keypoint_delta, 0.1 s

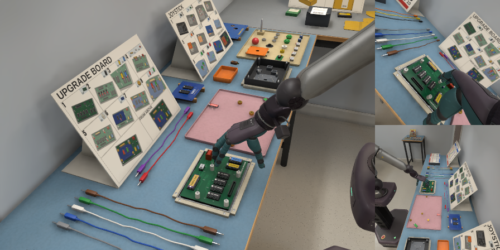R 120 635 727, 0 100 0, -99 0 13, 96, tips 15 -12 123, 21 106 124, 4 106 125, -13 107 121, -28 103 103. Base. Camera 693, -2 57 82, 100 3 0

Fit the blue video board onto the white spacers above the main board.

R501490504t500500500i500500500m500500500r500500500l500501500 B500500500
